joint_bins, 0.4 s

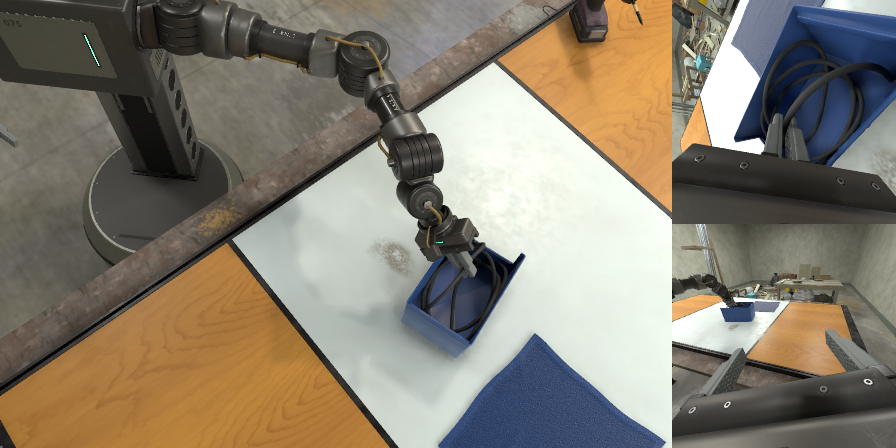R joints 82 37 -53 143 -50 -29 -71, 443 -12 364, 46 87 -17, 88 -42 21, 110. L joints 106 85 -105 64 -53 -25 -134, 461 891 157, 37 60 -71, -10 -73 -68, 6. Torso joints 655. Camera 954 631 1312, -44 -1 -90, -11 99 4

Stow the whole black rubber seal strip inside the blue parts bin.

128 128 128 128 128 128 128 255 126 126 127 125 129 128 130 1 128
